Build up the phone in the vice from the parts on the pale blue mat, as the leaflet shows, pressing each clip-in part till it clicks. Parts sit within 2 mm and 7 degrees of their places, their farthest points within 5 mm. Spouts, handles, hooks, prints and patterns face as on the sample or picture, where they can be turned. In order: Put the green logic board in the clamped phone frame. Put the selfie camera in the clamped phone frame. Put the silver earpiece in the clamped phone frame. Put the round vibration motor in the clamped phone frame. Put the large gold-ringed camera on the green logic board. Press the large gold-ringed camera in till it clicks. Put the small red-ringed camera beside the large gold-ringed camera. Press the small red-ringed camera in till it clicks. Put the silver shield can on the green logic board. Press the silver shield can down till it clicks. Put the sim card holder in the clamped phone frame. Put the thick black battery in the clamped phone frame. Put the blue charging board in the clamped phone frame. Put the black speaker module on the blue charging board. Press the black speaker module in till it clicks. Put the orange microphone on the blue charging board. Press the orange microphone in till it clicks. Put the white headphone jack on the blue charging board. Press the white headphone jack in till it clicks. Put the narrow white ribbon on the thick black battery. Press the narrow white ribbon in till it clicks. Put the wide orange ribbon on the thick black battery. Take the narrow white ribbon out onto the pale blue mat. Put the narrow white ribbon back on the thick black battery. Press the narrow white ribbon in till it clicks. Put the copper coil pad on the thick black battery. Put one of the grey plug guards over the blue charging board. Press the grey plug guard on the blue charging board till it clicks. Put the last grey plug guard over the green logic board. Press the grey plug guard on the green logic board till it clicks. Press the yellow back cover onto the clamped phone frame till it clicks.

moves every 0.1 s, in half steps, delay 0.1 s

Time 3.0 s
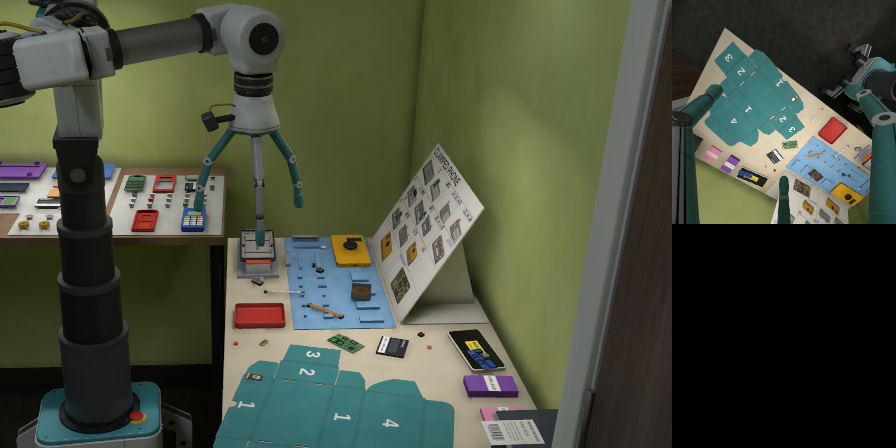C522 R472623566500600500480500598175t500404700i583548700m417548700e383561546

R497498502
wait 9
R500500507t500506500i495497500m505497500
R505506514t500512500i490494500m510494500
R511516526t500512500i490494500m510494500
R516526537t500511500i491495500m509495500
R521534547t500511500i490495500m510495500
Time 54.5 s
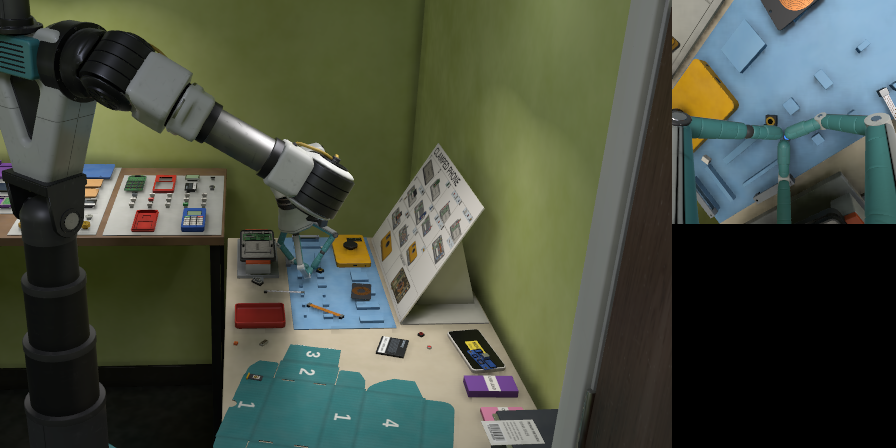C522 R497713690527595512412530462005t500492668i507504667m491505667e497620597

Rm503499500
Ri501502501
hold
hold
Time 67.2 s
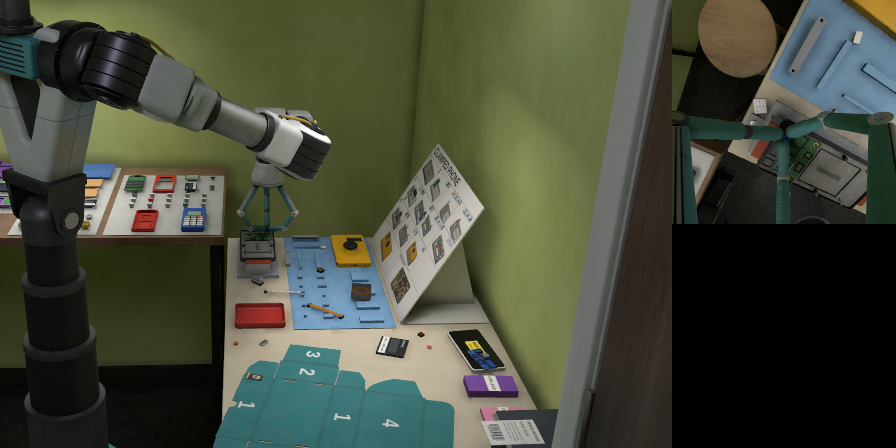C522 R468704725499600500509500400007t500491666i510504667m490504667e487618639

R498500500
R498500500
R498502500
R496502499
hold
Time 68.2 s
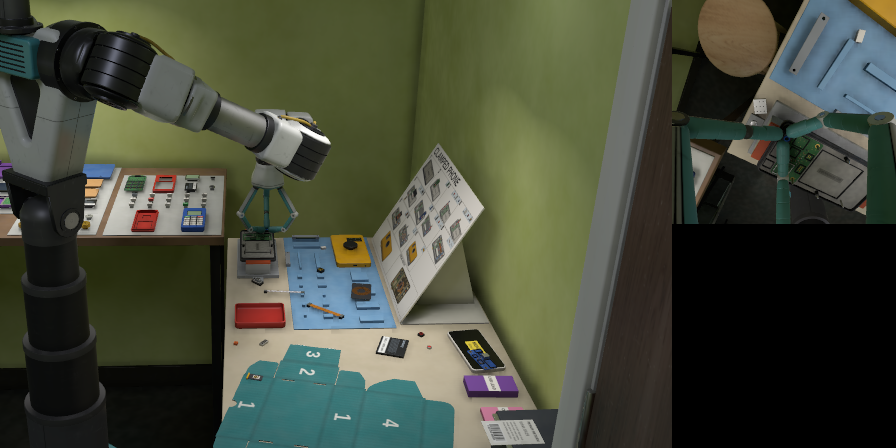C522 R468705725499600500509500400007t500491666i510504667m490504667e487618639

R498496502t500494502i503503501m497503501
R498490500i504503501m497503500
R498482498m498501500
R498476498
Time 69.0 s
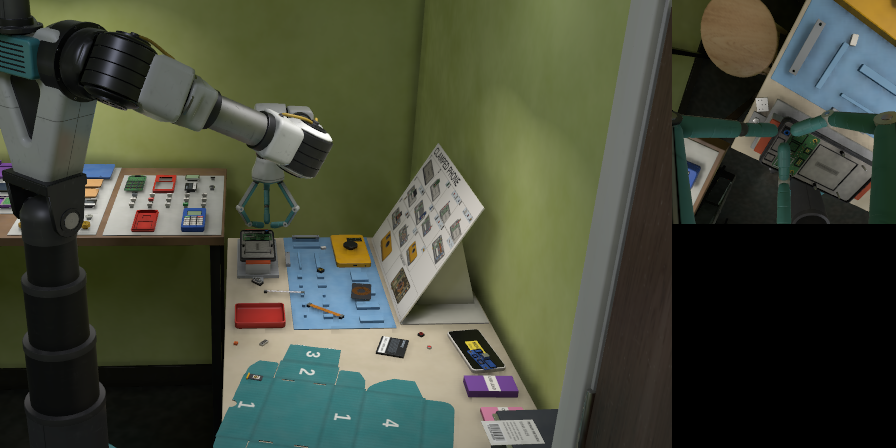C522 R468701725499600500509500400018t500485668i513507668m487508667e488616639

hold
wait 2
R498498498t500503500i497499500m502499500
R499500494t500505500i495498500m504498500
R499502492t500505500i496498500m504498500
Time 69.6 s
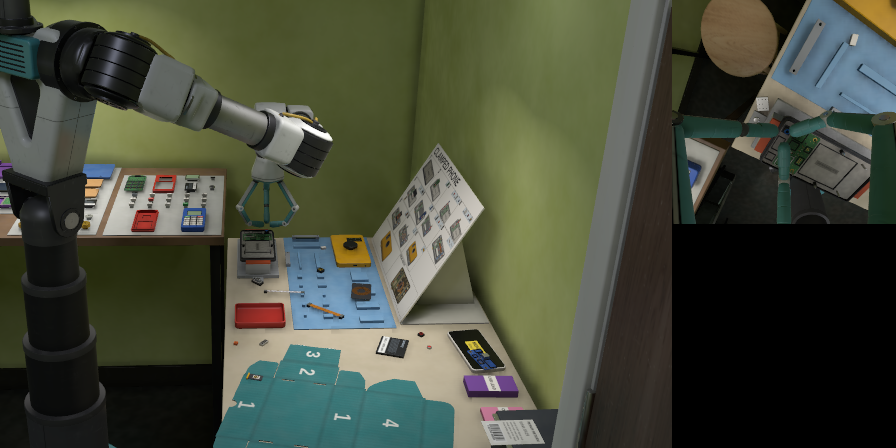C522 R468701725499600500509500400012t500488668i510506668m488507667e488616639

R497504491t500505500i496497500m504498500
R499506496500500498500t500505500i496497500m504497500
R498508498t500505500i496497500m504497500
R498508500t500505500i496498500m504497500
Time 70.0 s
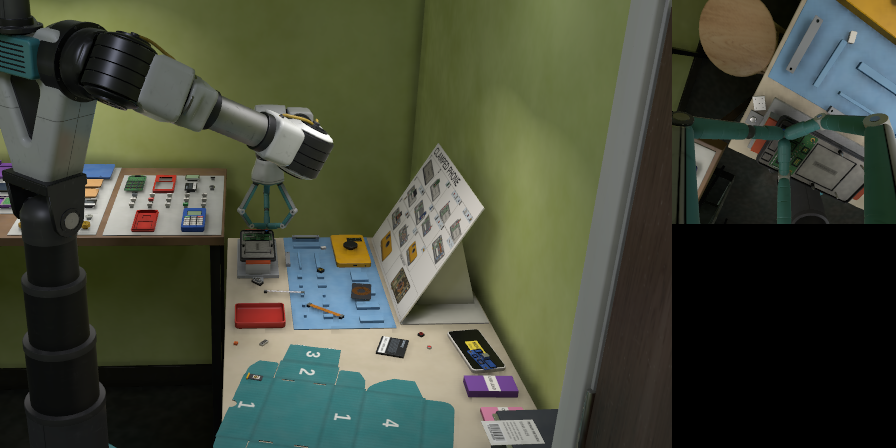C522 R468703724500600500509500400000t500494668i506503668m493504667e488617638

R498508498m504498500
Rt500502498i498499498m502499499
R499500496t500502498i497498498
R498500498
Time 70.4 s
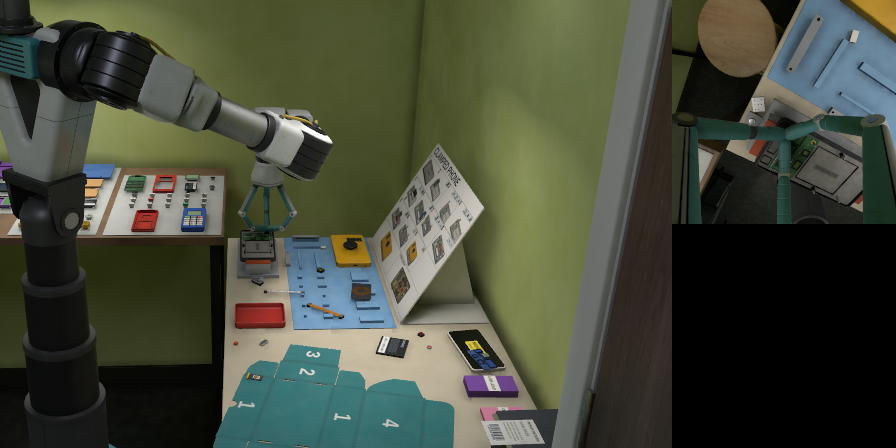C522 R468704724500600500509500400000t500495668i505503668m494504668e488617638

R500500500
R500498502
R497498504
R495498503
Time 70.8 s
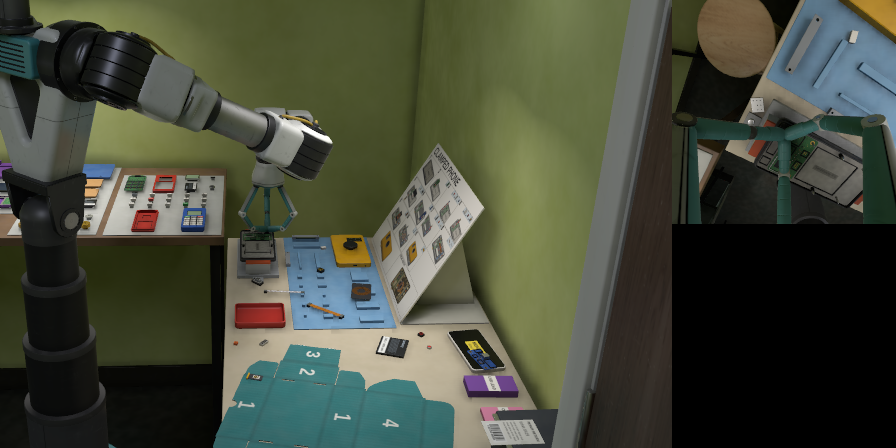C522 R468704724500600500509500400000t500495668i505503668m494504668e488617638

R494498501
R492498499
R495498495
hold
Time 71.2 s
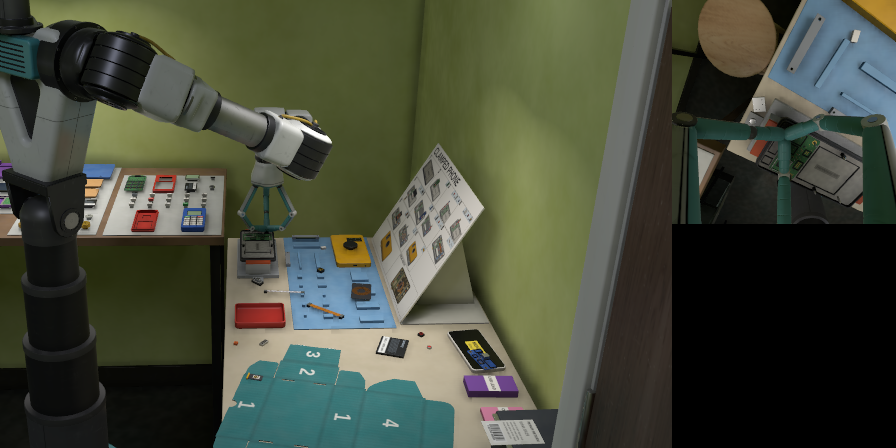C522 R467704724500600500509500400000t500495668i505503668m494504668e488617638

R501500496
hold
R500500500
R498500502
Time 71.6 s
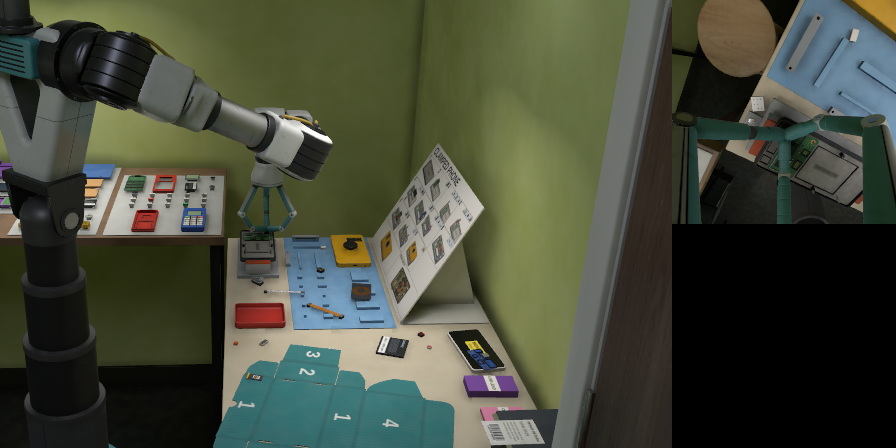C522 R468704724500600500509500400000t500495668i505503668m494504668e488617638

hold
hold
hold
R498488500t500500499i499499499m501499499
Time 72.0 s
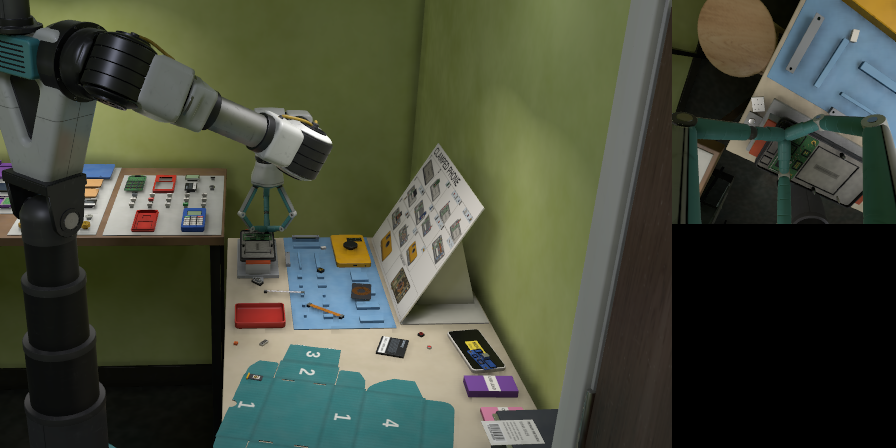C522 R468704724500600500509500400000t500496668i505504668m494504668e488617638

R498476498t500492500i506503499m495503499
R498458486500504500500t500485500i513507500m488507500
R499448465500508500500t500484500i514508500m487508500
R502458432500512500500m491505500
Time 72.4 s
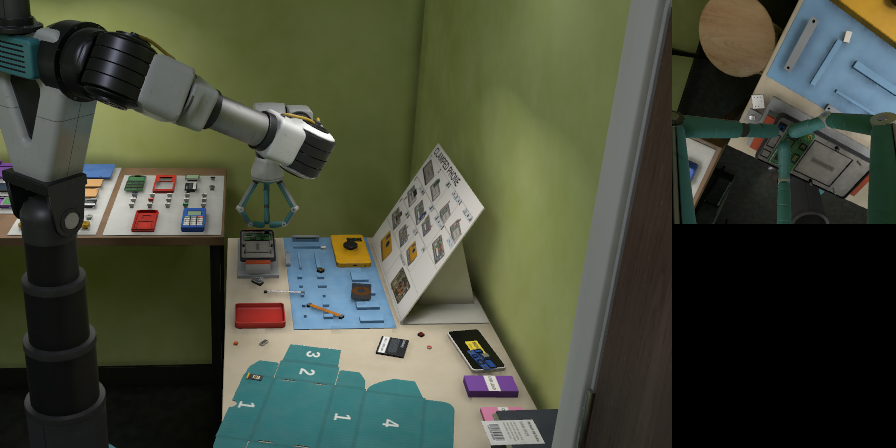C522 R468698722500600501507500400026t500481668i517510668m484510668e490615635

R503476401500516500500
R504496379498518500500
R505504371498520500500
R505510369498520502500
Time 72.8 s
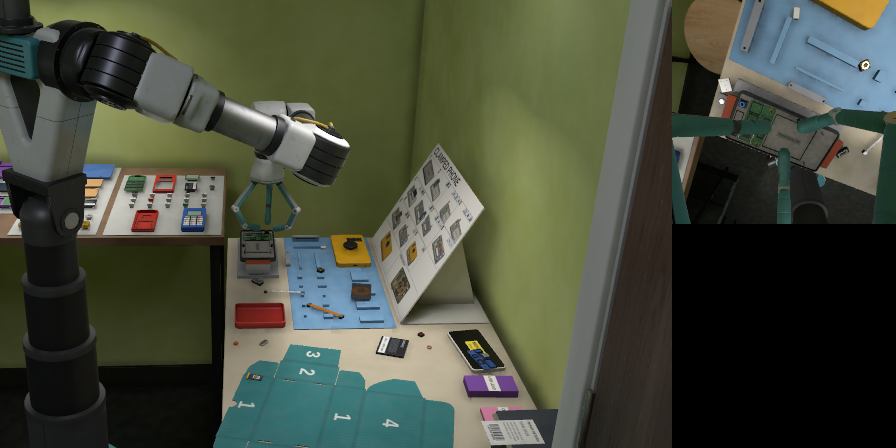C522 R469696702501600501497501400034t500477667i520512668m480512667e498615618

R505512369500520502500
R503512369500520502500
R503512369498520500500
R504510369498520500500
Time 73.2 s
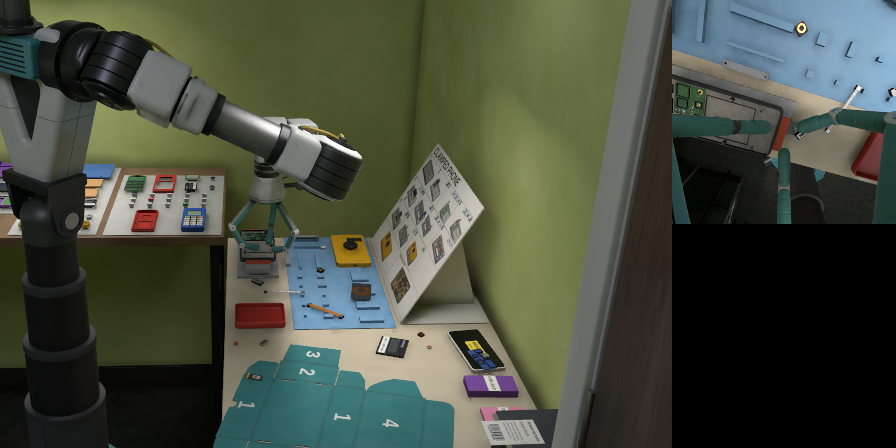C522 R470699678500600501484501401034t500477667i520512668m480512667e501612596

R505510371498520500500
R505510369500520502500
R505512369500518502500
R503512369498518500500
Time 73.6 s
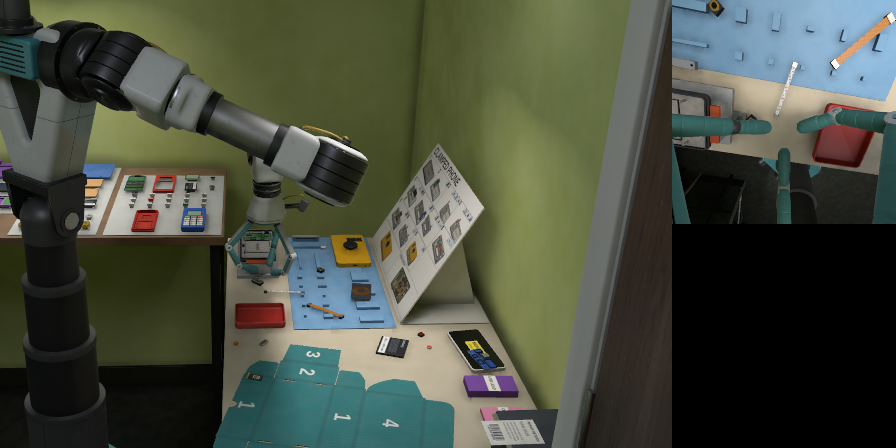C522 R472701655500600501472501404034t500477667i520512668m480512667e502604574

R503510369498520500500
R505510369498520500500
R505510369500520500500
R505514373500520500500
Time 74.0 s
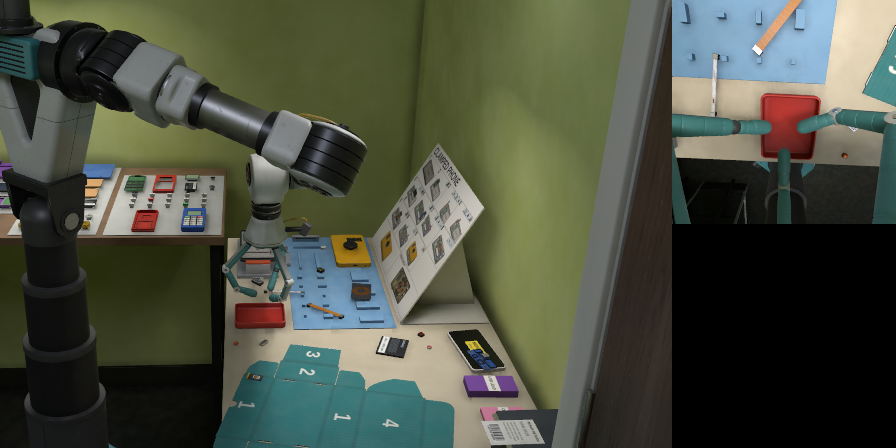C522 R473703631500600500460501408034t500477667i520512668m480512667e499591556

R504516379500518502500
R503526399500516502500
R501534423500514500500
R501536456
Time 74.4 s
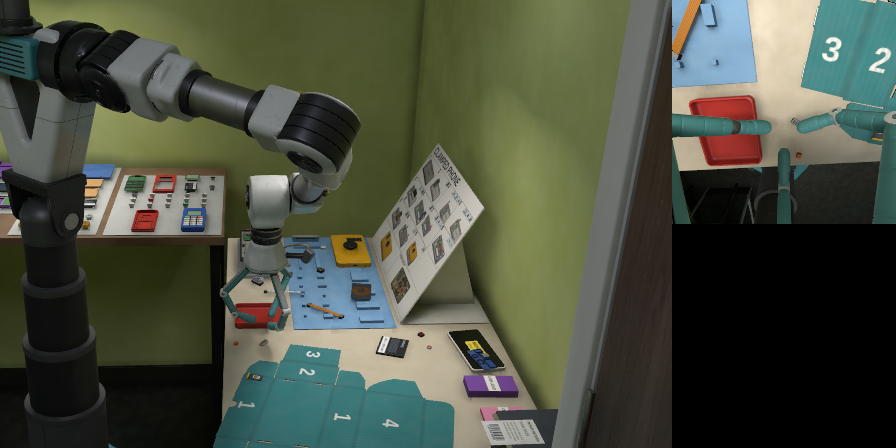C522 R474708612500600501451501413034t500477667i520512668m480512667e496579546

R499530480498504500500
R497518495
hold
hold
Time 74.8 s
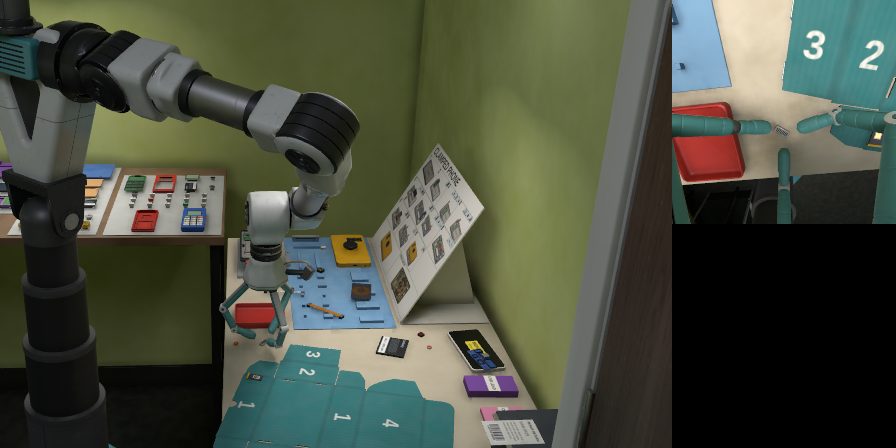C522 R474712610500600500449500414034t500477667i520512668m480512667e496581547

hold
R498500502t500503500i497498500m502499500
R499504506500502500500t500505500i496497500m504497500
R499510510500504500500i496498500
R499514510500506500500t500506497i493496496m507496497
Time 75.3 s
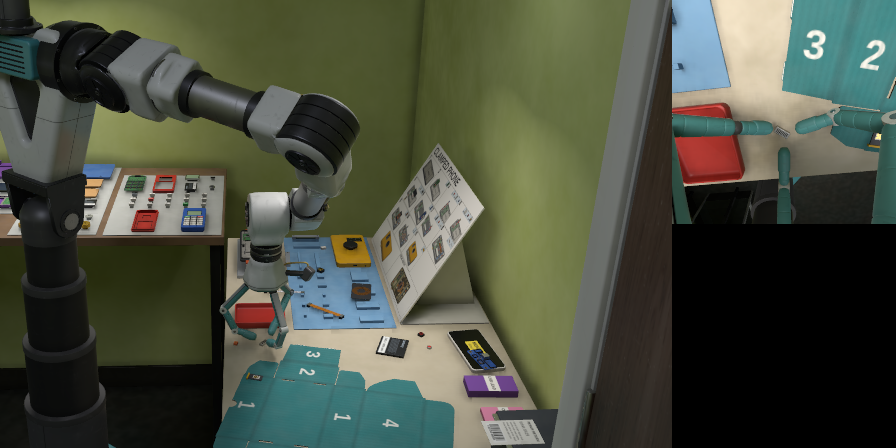C522 R475713610500600500449500414026t500481667i517510668m483510667e496582547

R497514508t500501500i499500500m501500500
R497510504500504498500t500499501
R498506502
hold
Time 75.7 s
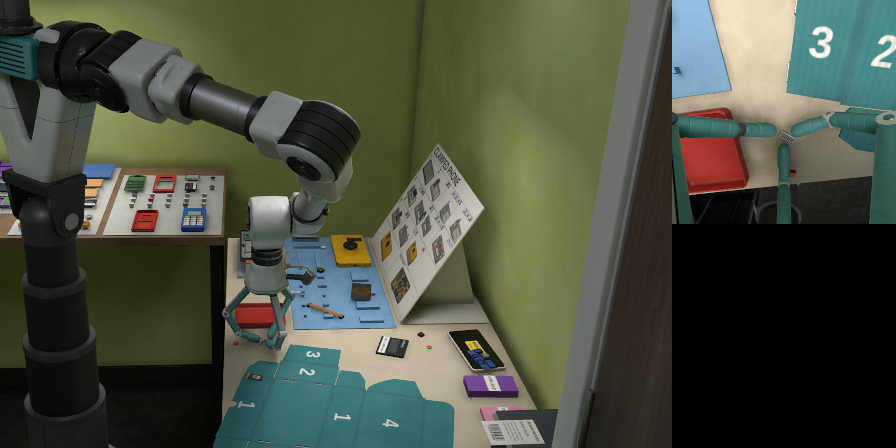C522 R475716611500600500446500416022t500483667i515509667m485509667e496584548

hold
R496498499t500502501i498498500m502499500
R496496499t500504501i496497500m504498500
Ri496497500
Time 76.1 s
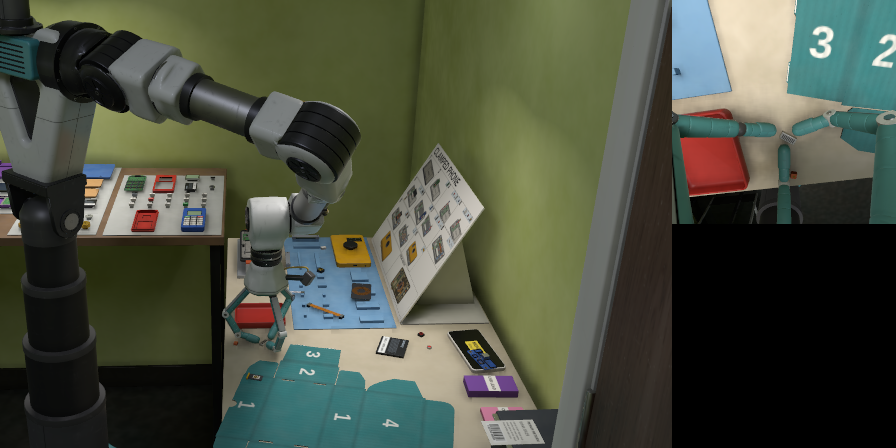C522 R475716612500600500446500416018t500485667i513508668m486508667e496584548

Rt500505500i496498500m504498500
Rt500505500i496498500m504497500
Rt500505500i496498500m504497500
Rt500505500i499500500m500500501
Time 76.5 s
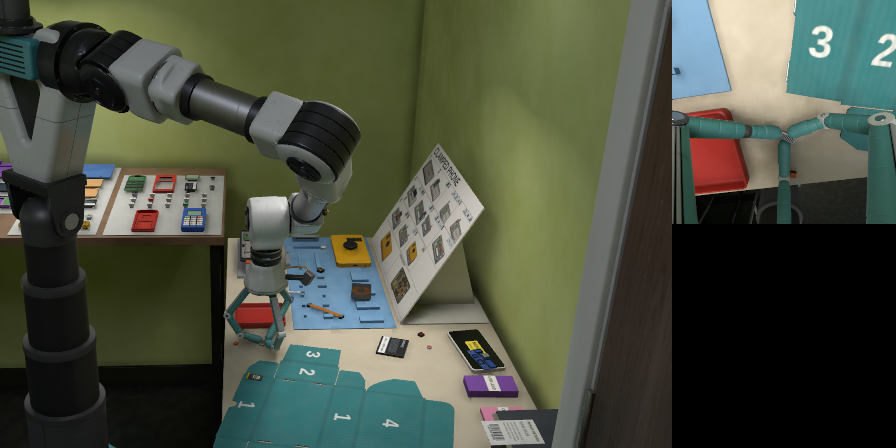C522 R475716611500600500446500416008t500491668i510505668m490505668e496584548

R498496500t500501499i497499498m502499498
R498488500t500501498i495498497m505498497
R496476501500498500500i496498497m504498497
R494462515500488500500t500501499
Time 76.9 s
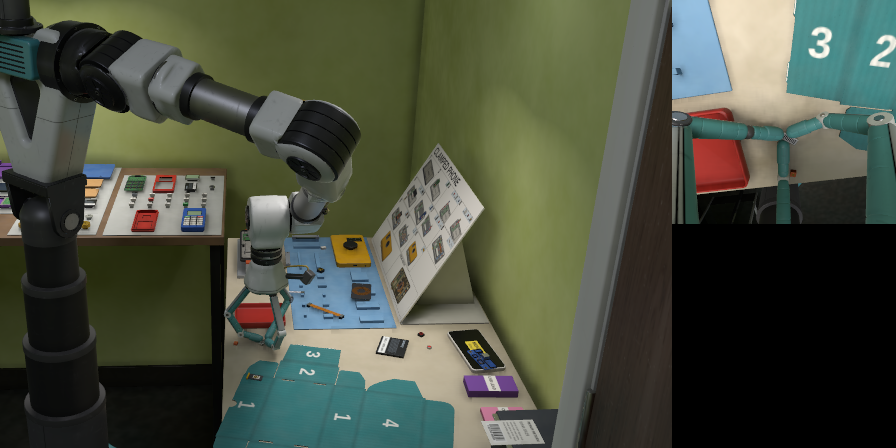C522 R475714612500600500446500416006t500493666i509504667m490505667e496583548

R493454531500474500500
R492458553500462500500i496499498
R490470569500458500500
R486480579500456500500
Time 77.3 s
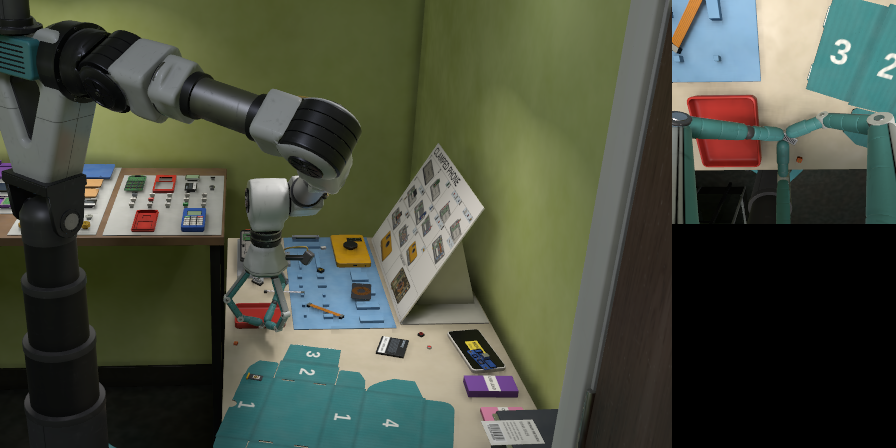C522 R474707620500600500464500407006t500493666i509504667m490505667e497585550

R486486581500456500500
R486488581500454500500e517544551
R488490581500454500500
R488490581500454498500
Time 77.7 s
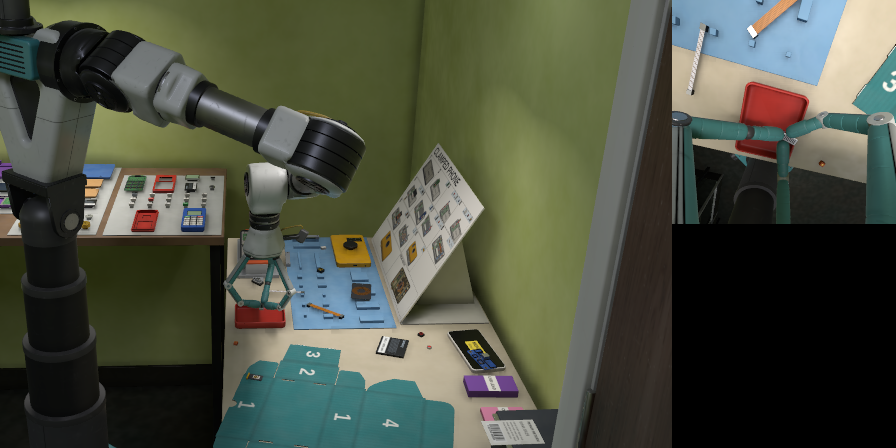C522 R472705634500600500491500400006t500493666i509504667m490505667e500594559

R488490581500456498500
R486488581500456498500
R486488581500456500500
R488490581500456500500
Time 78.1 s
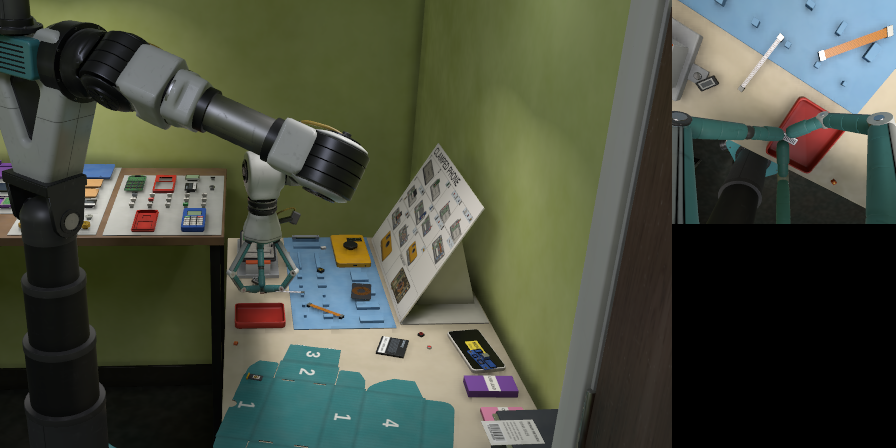C522 R470704649500600500519500402006t500493666i509504667m490505667e502602572

R488490581502456500500
R488490579502456500500
R488488581502454498500
R486490581500454498500
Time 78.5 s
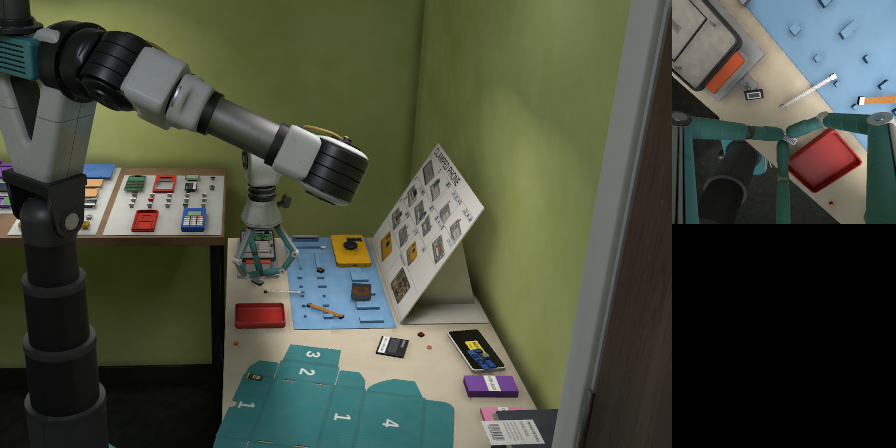C522 R468702664500600501546501411006t500493666i509504667m490505667e502608584

R486490581500454498500
R486490581500456500500
R488488579500456500500
R488488579500456500500
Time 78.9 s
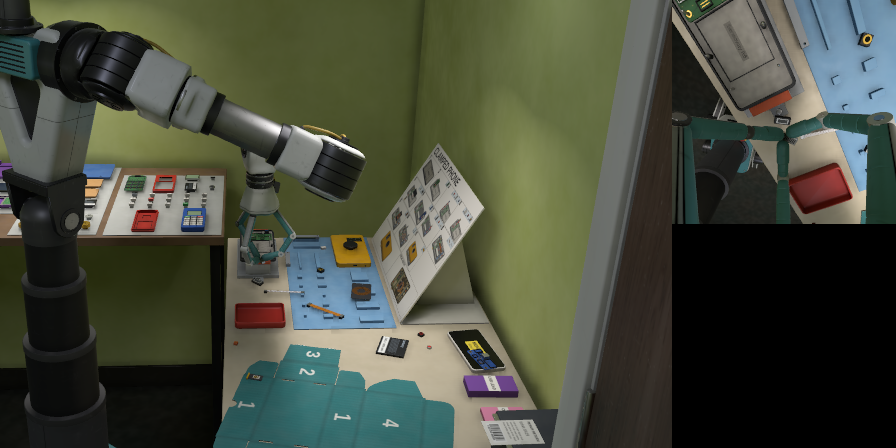C522 R466701678500600500569500428006t500493666i509504667m490505667e502612599

R488488581500456500500
R486490581500456498500
R488490581500456498500
R488490581502454500500
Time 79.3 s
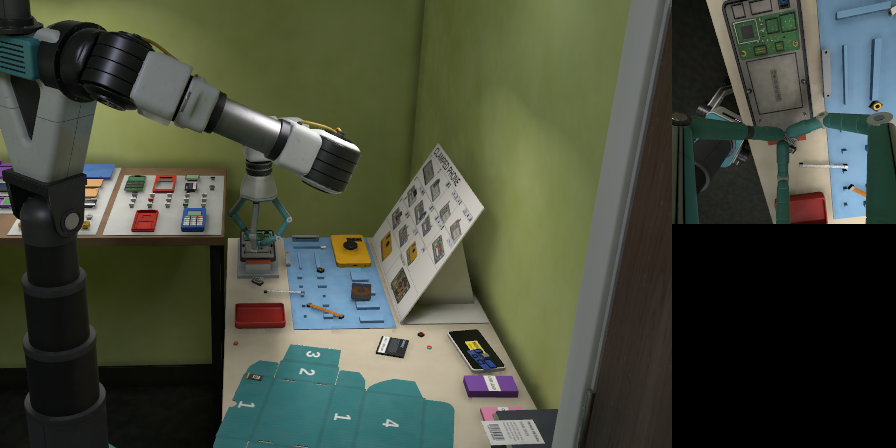C522 R464699693500600500586500449006t500493666i509504667m490505667e499613613

R488490579502454500500
R486488579502454500500
R486490579500456498500
R488490581500456498500
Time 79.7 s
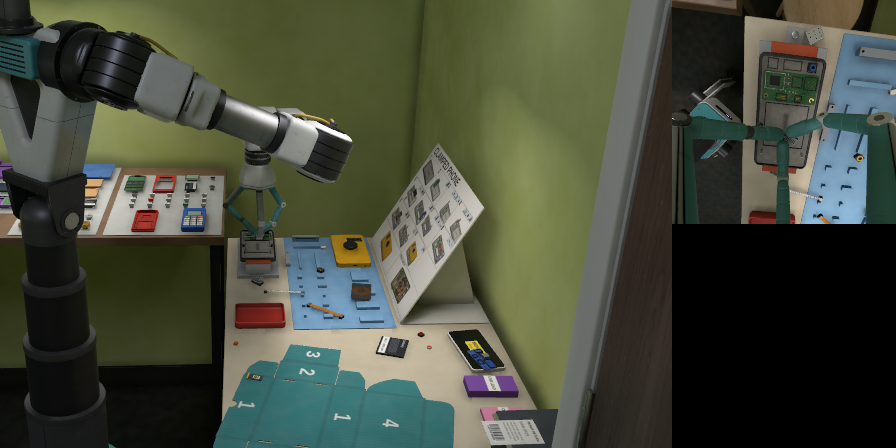C522 R463698708500600500597500476006t500493666i509504667m490505667e496612626

R488498579500456500500
R489510571500458500500m505500498
R489524559502460500500
R492528539502472498500
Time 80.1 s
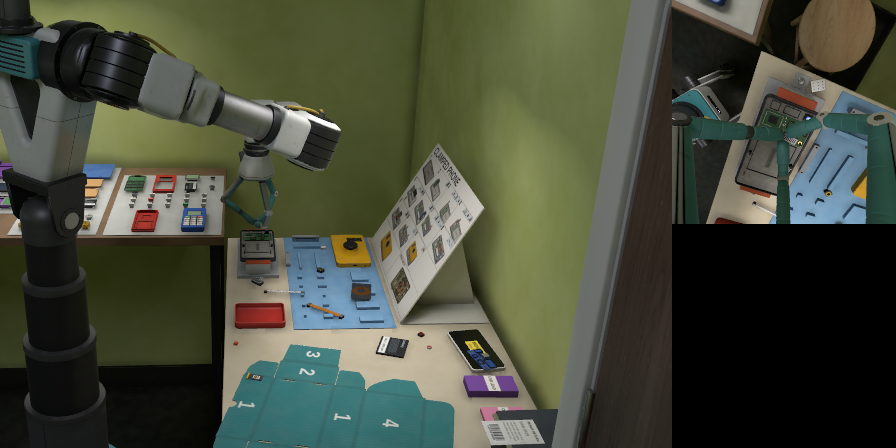C522 R461700721500600499600500502006t500493666i510504667m490505667e491612638

R495526518m504499498
R497518504i495500498
hold
hold
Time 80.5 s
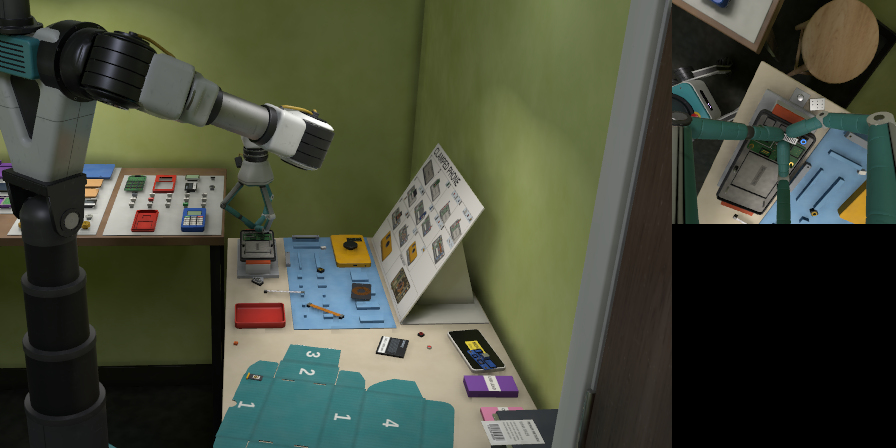C522 R461703723500600500600500509006t500493666i510504667m490505667e489613640

R496498499500498500500
hold
hold
hold
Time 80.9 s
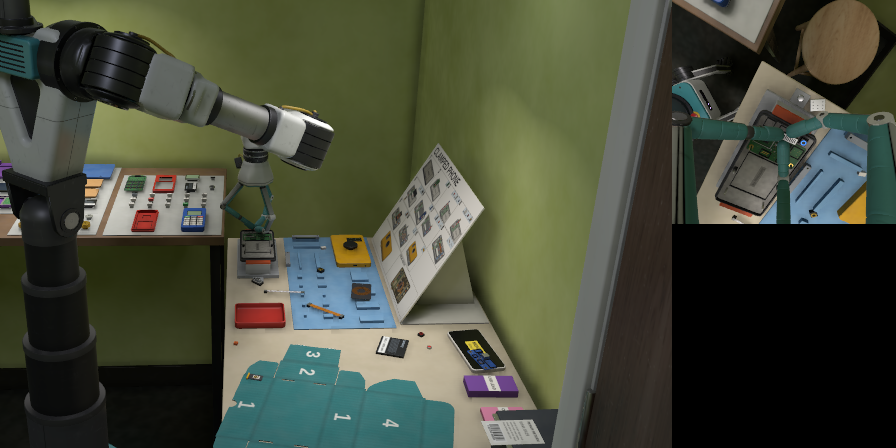C522 R461703723500600500600500509006t500493666i510504667m490505667e489613640

R498496500
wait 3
R496498499500502500500i495500498
R496500499
R494500499500504500500
R492502501500504500500
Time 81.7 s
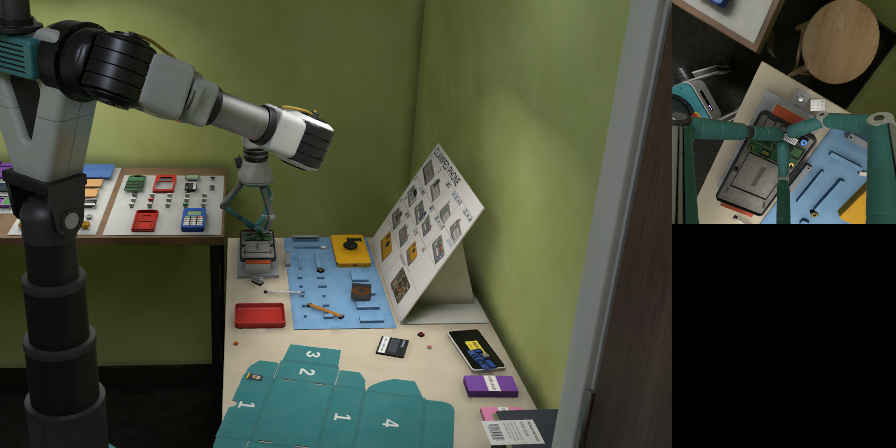C522 R461704723500600500600500508006t500493666i509504667m490505667e489614640

R492500501500504500500
R492500501500504500500
hold
hold
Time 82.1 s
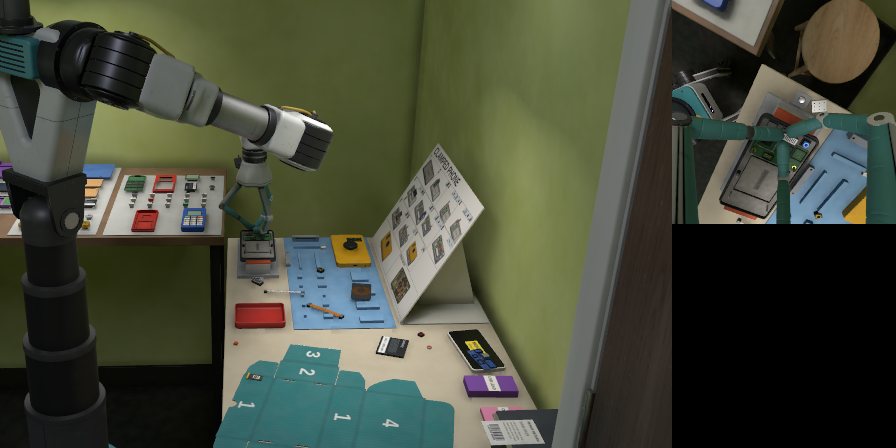C522 R460704723500600500600500506006t500493666i509504667m490505667e488614641

hold
R498500498
R498502498
R498504500
R498504500
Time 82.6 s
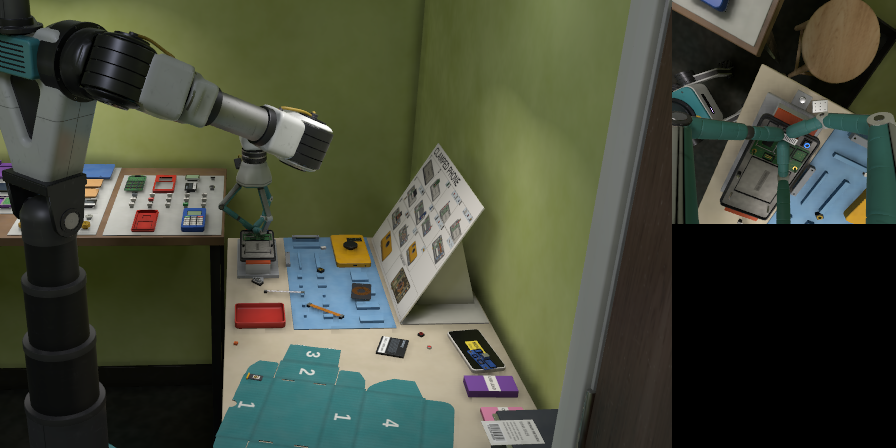C522 R460705723500600500600500506006t500493666i509504667m490505667e488614641

Rm504498498
hold
Rm505499498
hold
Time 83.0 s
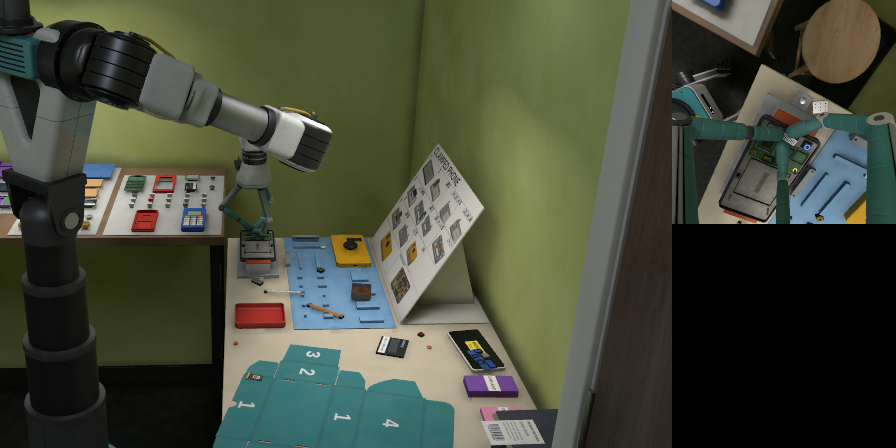C522 R460705723500600500600500506006t500493666i509505667m489504667e488614641

hold
Ri498500499m503499499
Ri499500500m500499500
Rt500499500i501501500m499500500
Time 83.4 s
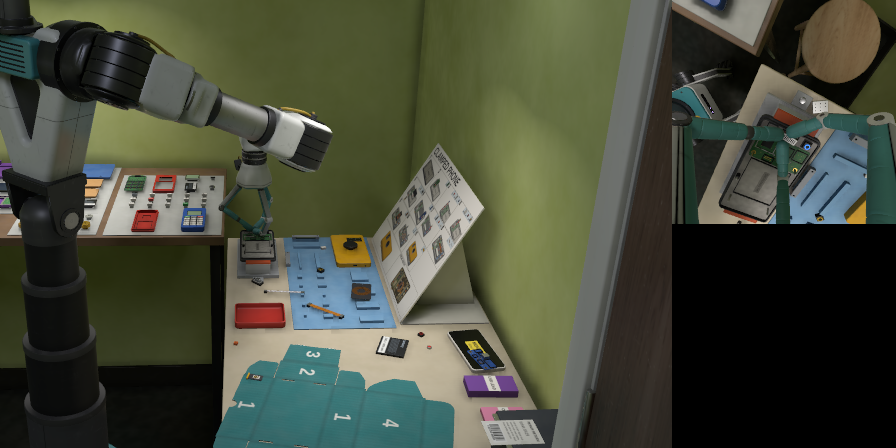C522 R460705723500600500600500506006t500493666i509505667m489504667e488614641

Rt500498500i502501500m498501500
Rt500497500i503502500m497502500
Rt500497500i503502500m497502500
Rt500497500m497502500
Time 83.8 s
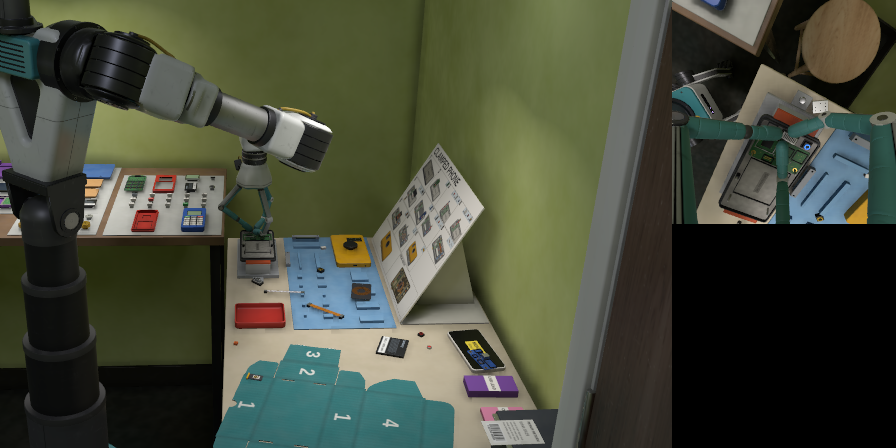C522 R460705723500600500600500506012t500490666i512506667m487506667e488614641

hold
Rm499501500
hold
R496492499m501500500
R496486499
R498478500t500498500
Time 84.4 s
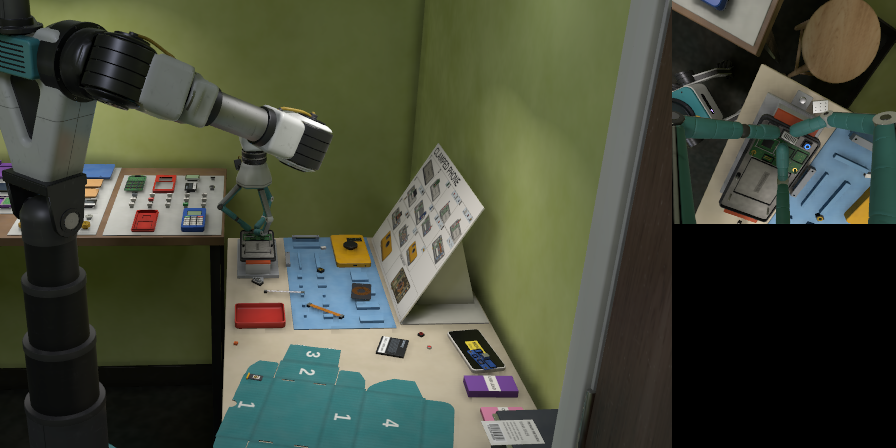C522 R460704723500600500600500506015t500488666i513507667m486507667e488614641

R498476500t500497501m501500500
R498480500
Rt500499501m501501500
R498494500
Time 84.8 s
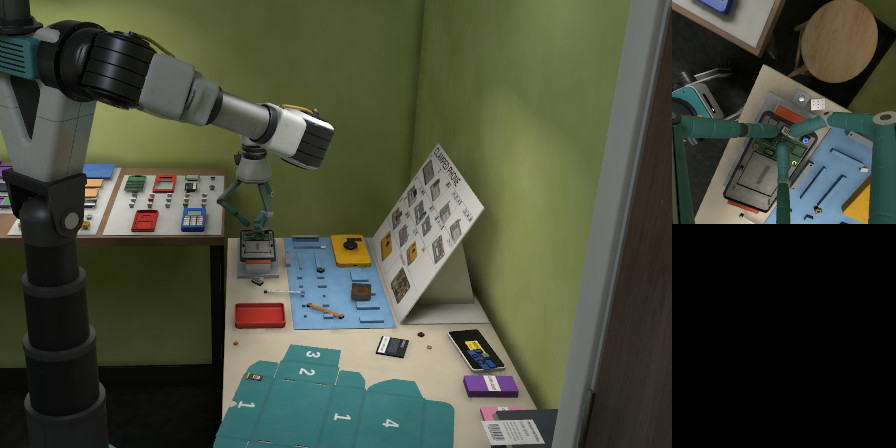C522 R460701723500600500600500506017t500485667i513507667m486507667e489613640

hold
hold
R500500500t500505500i496498500m504498500
R504502499
R508504499t500505500i496498500m504498500
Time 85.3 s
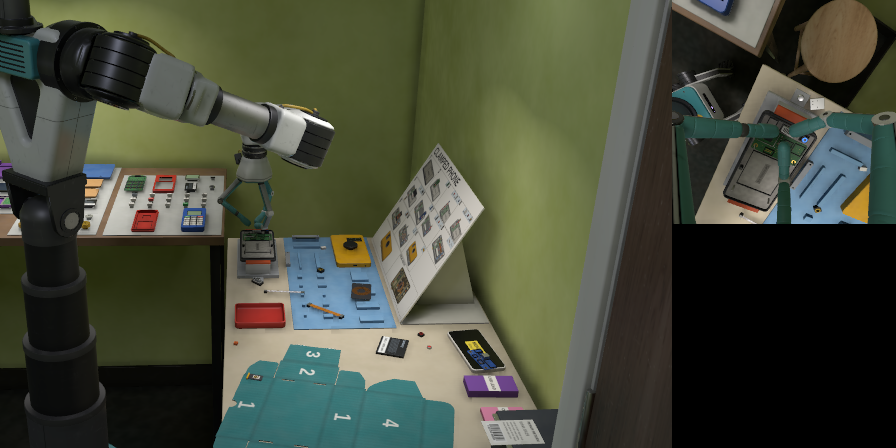C522 R460701723500600500600500506010t500489667i510506667m490506667e489613640

R508504499t500505500i496498500m504498500
R504506501i496498500m504498500
R500508500t500505500i496498500m504498500
R498510500i496498500m504497500
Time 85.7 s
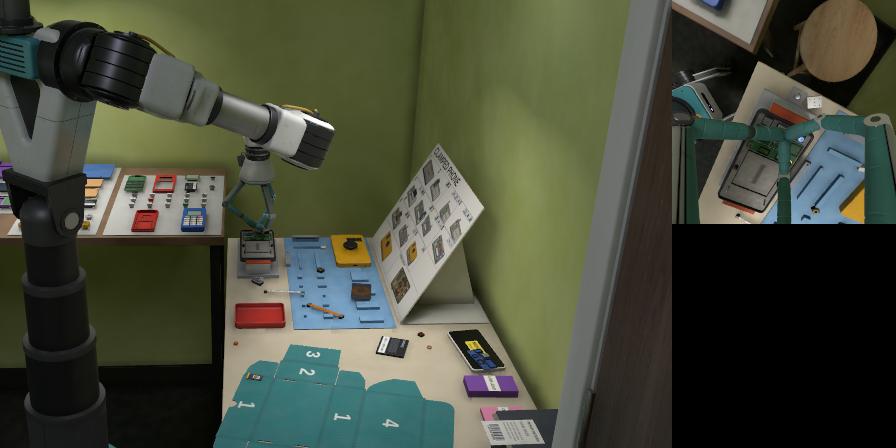C522 R462703723500600500600500506000t500494667i506504667m494504667e489613640

R498508500500498498500t500501500i500499500m501499500
R498504500500486498500t500501499i499499499m501499499
R496500499500472500500i498499499
R498498498500472500500t500502499
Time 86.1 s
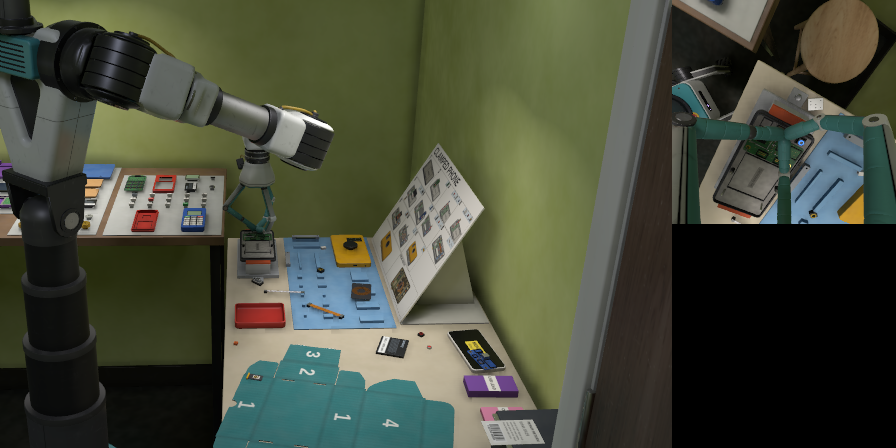C522 R462704723500600500599500513000t500495668i506504668m494504668e489613640

R499498496500478500500
R500498498500486500500
R500498500500488500500
R499498504500488500500
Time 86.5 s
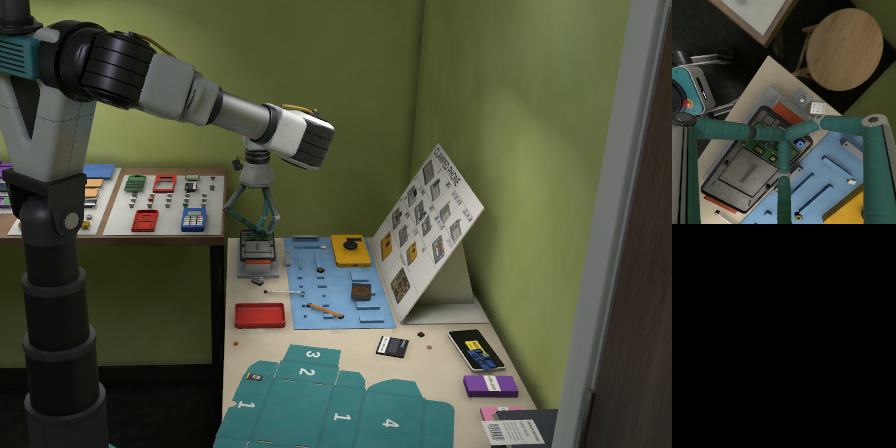C522 R462704723500600500597500525000t500495668i505504668m494504668e489613640

R497498504500488500500
R493498503500488498500
R492498501500488498500
R492498497500488500500
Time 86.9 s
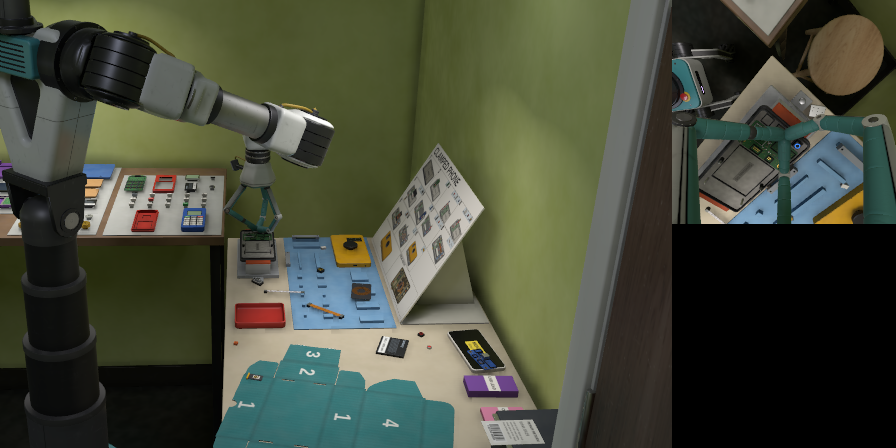C522 R462704724500600500595500532000t500495668i505504668m494504668e489612641

R495498495500488500500
R499498494500488500500
R501498496500488500500
hold
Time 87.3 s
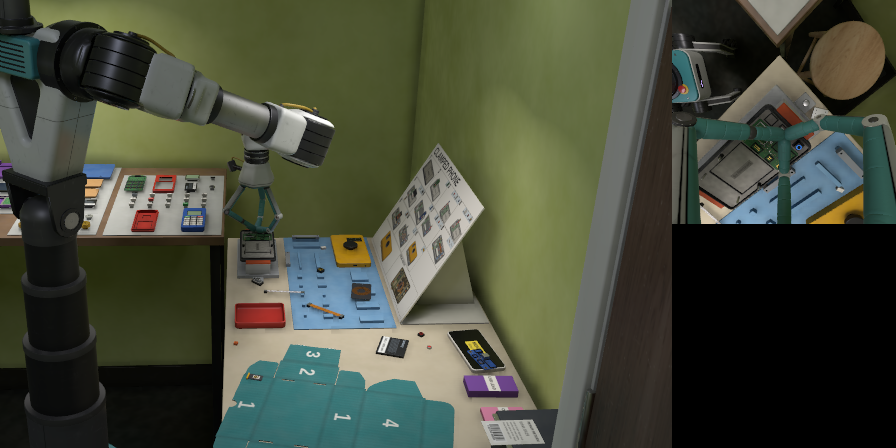C522 R461704723500600500592500539000t500495668i505504668m494504668e489612641

R500500502
hold
hold
hold
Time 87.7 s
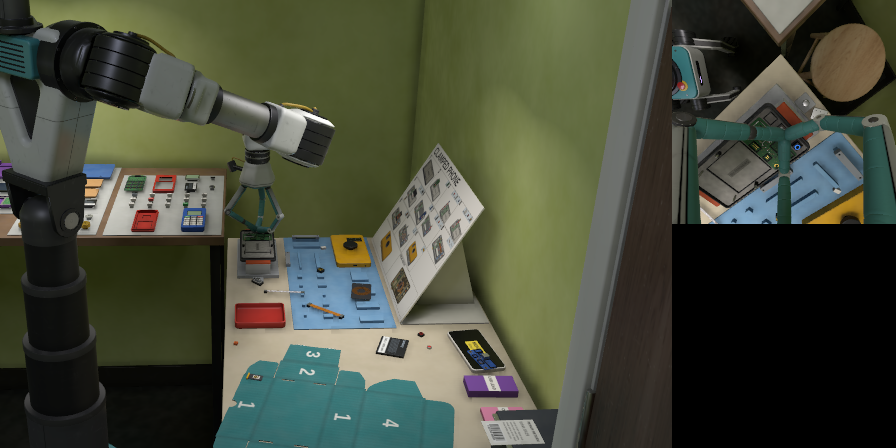C522 R462704723500600500592500540000t500495667i505504668m494504668e489612641

hold
R496488499
R498476498t500496500i502501500m498501500
R504460486t500488500i510505500m491505500
R515452470500502500500t500483500i514507500m487507500
R533460442500504500500t500487500i512506500m489506500
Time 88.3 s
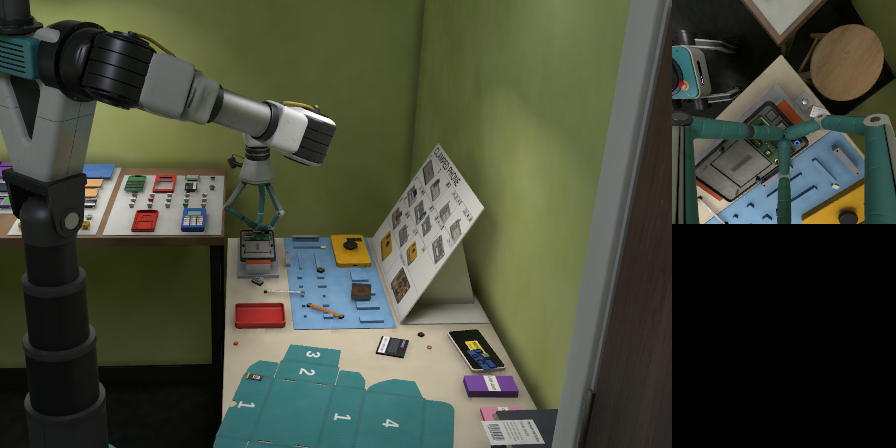C522 R462700722500600500592500540014t500486668i511507668m489507668e492610638

R547476418500504500500
R558494399500504500500
R561504392500506500500
R563508390
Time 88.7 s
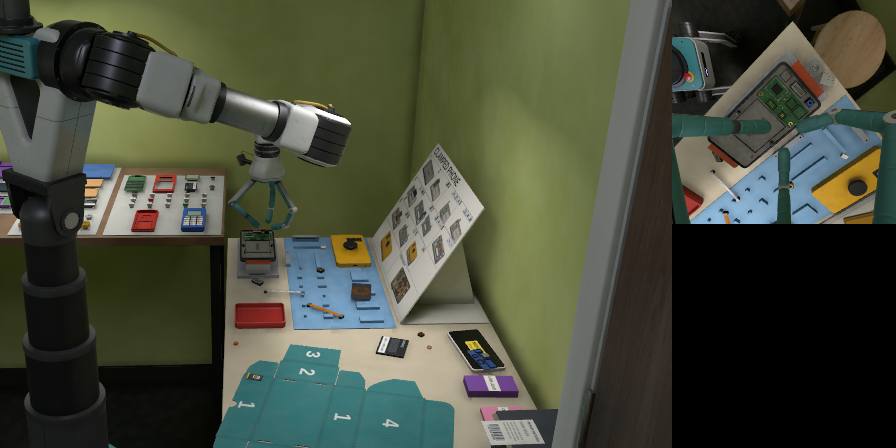C522 R471697708500600501593500538033t500477668i520511668m480511668e500607621

R563508390500506500500
R561508390
R561508390498506500500
R561510390
